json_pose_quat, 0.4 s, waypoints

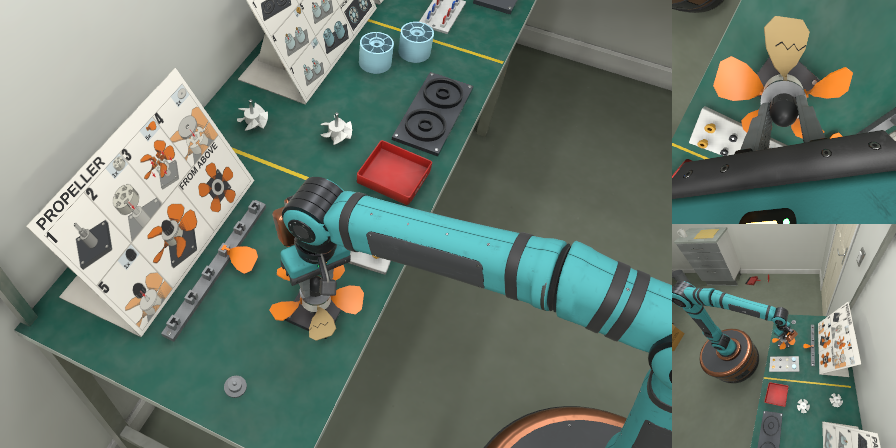R 700 0 898, 1 1 -100, 55 83 1, 31. Camera 395 512 1920, 27 -52 -81, -87 -49 2
{"arm": {"position": [0.700, 0.000, 0.898], "rotation": [0.003, 0.288, 0.957, 0.005], "gripper": 0.031}}

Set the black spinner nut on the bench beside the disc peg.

{"arm": {"position": [0.700, 0.000, 0.897], "rotation": [0.004, 0.164, 0.986, 0.004], "gripper": 0.026}}
